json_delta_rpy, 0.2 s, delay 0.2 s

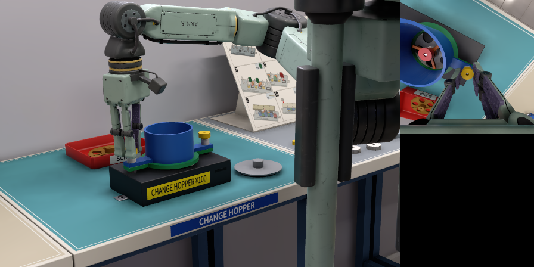R 524 322 105, 0 0 -100, -65 76 0, 24. Base. Camera -683 594 479, 91 -31 -28, -34 -94 -3

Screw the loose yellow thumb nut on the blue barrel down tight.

{"arm": {"position": {"x": -0.1, "y": -0.5, "z": -0.1}, "rotation": {"roll": 0.0, "pitch": 0.0, "yaw": -6.4}, "grip": 0.00}}
